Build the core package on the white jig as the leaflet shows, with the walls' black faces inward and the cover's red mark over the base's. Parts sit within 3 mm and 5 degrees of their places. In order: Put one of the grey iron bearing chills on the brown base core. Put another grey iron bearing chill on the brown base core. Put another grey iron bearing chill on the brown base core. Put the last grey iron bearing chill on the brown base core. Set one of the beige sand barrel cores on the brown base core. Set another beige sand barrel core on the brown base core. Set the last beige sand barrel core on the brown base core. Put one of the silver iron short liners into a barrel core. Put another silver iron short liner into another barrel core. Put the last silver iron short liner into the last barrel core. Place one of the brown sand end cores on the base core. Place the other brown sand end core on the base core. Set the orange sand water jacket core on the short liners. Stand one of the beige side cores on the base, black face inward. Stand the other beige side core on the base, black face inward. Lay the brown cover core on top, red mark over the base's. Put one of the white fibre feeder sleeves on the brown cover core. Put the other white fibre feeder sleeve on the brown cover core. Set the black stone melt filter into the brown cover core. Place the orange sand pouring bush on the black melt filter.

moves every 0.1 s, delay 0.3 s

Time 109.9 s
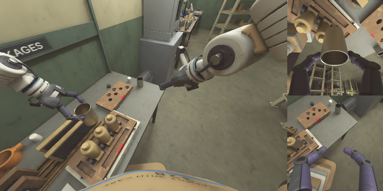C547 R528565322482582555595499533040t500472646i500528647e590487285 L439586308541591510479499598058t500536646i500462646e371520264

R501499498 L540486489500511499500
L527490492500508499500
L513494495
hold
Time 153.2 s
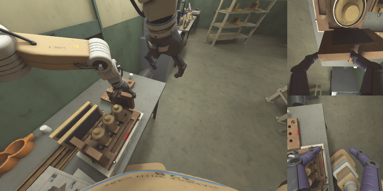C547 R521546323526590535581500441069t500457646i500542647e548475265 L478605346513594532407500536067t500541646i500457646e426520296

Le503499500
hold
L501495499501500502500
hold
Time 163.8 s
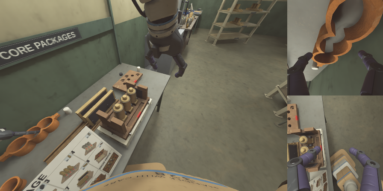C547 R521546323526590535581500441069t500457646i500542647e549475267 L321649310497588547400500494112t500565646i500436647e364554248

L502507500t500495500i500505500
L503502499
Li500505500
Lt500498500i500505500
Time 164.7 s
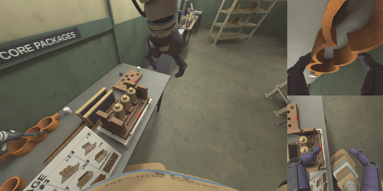C547 R521546323526590535581499441069t500457646i500542647e549475266 L321658312497588547400500493103t500559646i500439646e371568254

Lt500468498i500551493
Lt500466497i500553491
hold
L502493499
L502485499
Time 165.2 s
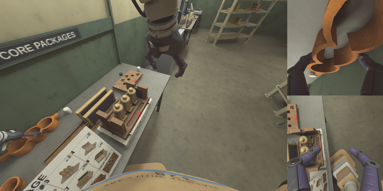C547 R521546323526590535581499441069t500457646i500542647e549475266 L321658312497588547400500494097t500557647i500443647e371568254

L503474501
L507462502
L515453505
L524450509500500500500
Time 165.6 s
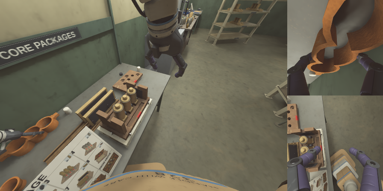C547 R521546323526590534581499441069t500457646i500542647e550475266 L321656312497588547400500493097t500556647i500443647e370564253

L532453516e492474485
L539459522
L543467525
L545473527
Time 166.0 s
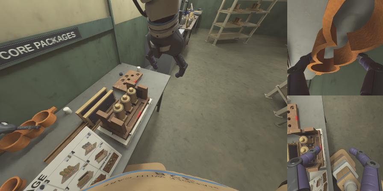C547 R522546323526590534581499441069t500457646i500542647e550475266 L327639315496588547400499493097t500556647i500443647e362546246

L549476528
L549479527
L549480525
L550479525
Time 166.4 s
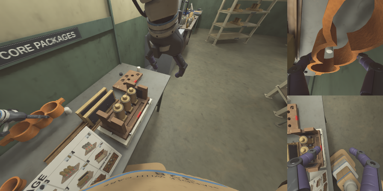C547 R521546323526590534581499441069t500457646i500542647e550475266 L345627325496588547400499493097t500556647i500443647e361541243

L551479523
L551479521e512491528
L551480519e514488530
L552479518
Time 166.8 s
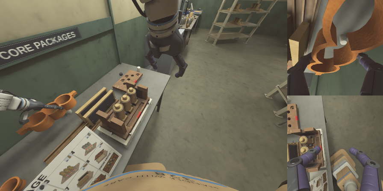C547 R521546323526590535581499441069t500457646i500542647e550475266 L365620336496588547400499493097t500556647i500443647e363538250

L551480515
L552480514
L553480512
L554480511
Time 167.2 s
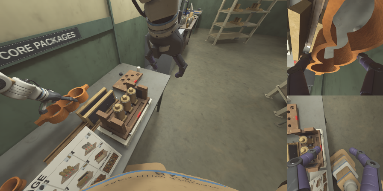C547 R521546323526590535581499441069t500457646i500542647e550475266 L386613344496588547400499493097t500556647i500443647e368534262

L554480508e529486530
L554480506
L556479504e533485526
L554480501e535486524
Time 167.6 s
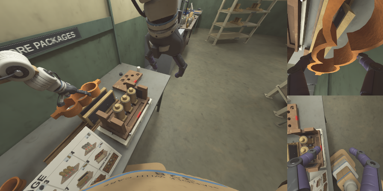C547 R521546323526590535581499441069t500457646i500542647e549475266 L407606350496588547400499493097t500556647i500443647e377530274

L554480499e538485522
L555481498e540486520
L556480498e543486518
L555481498e546483514
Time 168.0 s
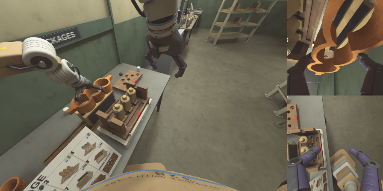C547 R521546323526590535581499441069t500457646i500542647e549475266 L427600351496588547400499493097t500556647i500443647e391524285

L555483497e549479509
L556485497500501499500e551483507
L549494497e544494506
L537506498
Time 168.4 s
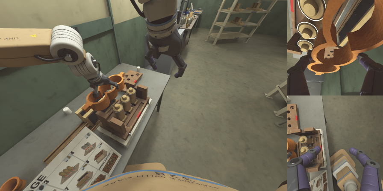C547 R521546323526590534581499441069t500457646i500542647e548475266 L449593351496588547400499493097t500556647i500443647e409518292

L522510498
L509505498
hold
hold
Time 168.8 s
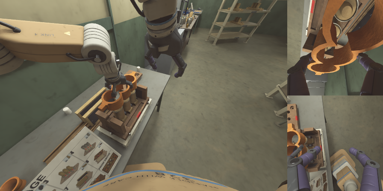C547 R520546323526590535581500441069t500457646i500542647e548475266 L470593351497589546400500493097t500556647i500443647e426514295

hold
hold
hold
L499497498
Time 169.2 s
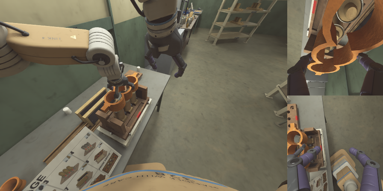C547 R521546323526590535581500441069t500457646i500542647e548475265 L471594350497588547400500493097t500556647i500443647e429516295

hold
hold
hold
L501508497
L501518497
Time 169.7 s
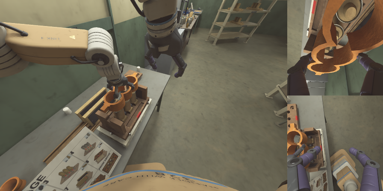C547 R521546323526590535581500441069t500457646i500542647e548475265 L471594350497588547400500494097t500556647i500443647e428516295

L501519498500501501500
L500513498
L500509498
L500508498
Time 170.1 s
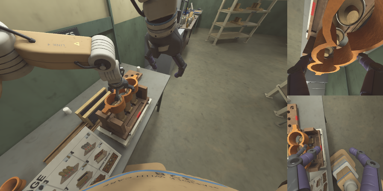C547 R521546323526590535581500441069t500457646i500542647e548475266 L471598350497588547400500494097t500556647i500443647e428518296

L500508499
L501510498
L501512498
L500513498
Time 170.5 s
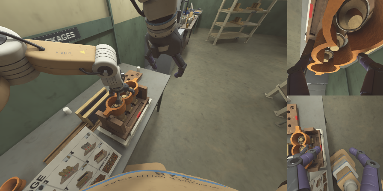C547 R521546323526590535581500441069t500457646i500542647e548475265 L471604350497588547400499494097t500556647i500443647e429522297

L500511498
L501508498
L501507498
L500507498
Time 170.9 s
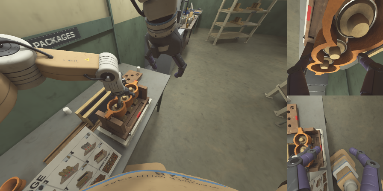C547 R521546323526590535581500441069t500457646i500542647e548475265 L471612350497588546400499494097t500556647i500443647e429526298

L500507498e503504501
L501506498
L501502498
hold
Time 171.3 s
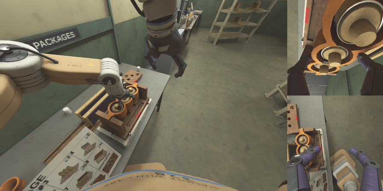C547 R521546323526590535581500441069t500457646i500542647e548475265 L471616350497588547400499494097t500556647i500443647e429530298

hold
L500501499t500475499i500541496
Lt500491501i500514501
Lt500501500i500499500
Lt500503500i500497500
Lt500505500i500495500
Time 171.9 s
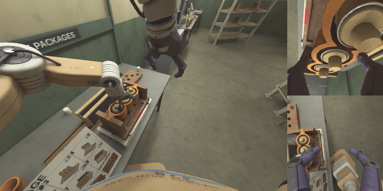C547 R521546323526590535581500441069t500457646i500542647e548475266 L471618350497588547400500494097t500556647i500443646e430531299

Lt500508500i500493501
Li500495500
L501496498t500503500i500498500
L501484498i500501500
